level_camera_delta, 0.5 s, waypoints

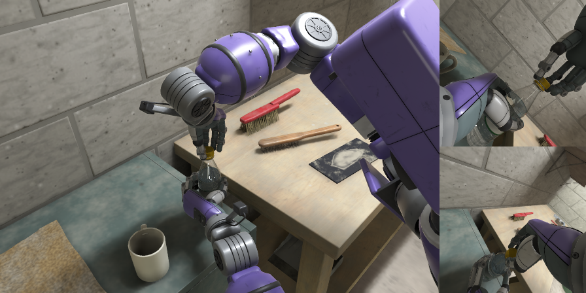R -49 484 644, 0 100 0, 27 0 96, 20, tips 15 30 124, 21 65 125, 4 66 125, -12 60 122. L -46 575 649, 23 11 97, 97 4 -24, 44, tips 15 -14 124, 21 -73 125, 4 -73 125, -13 -74 121. Camera 1585, -2 59 80, 100 4 0

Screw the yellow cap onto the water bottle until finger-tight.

R501500500500493500506t500496501i500503500m500504500r500503500 L500500500500500500485t502472494i500514497m501508498r500504499
